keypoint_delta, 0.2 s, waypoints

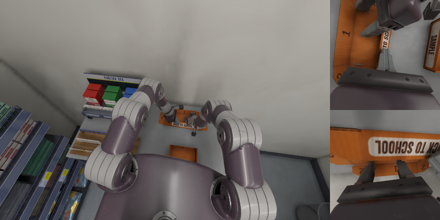R 179 911 507, -8 80 60, -99 0 -14, 60. L 87 892 456, 48 86 -16, -16 -9 -98, 0. Base. Camera 930, 0 85 53, 100 0 0

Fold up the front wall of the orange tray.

R500509497498504496498503496 L500496493499500496500501505 B500500500
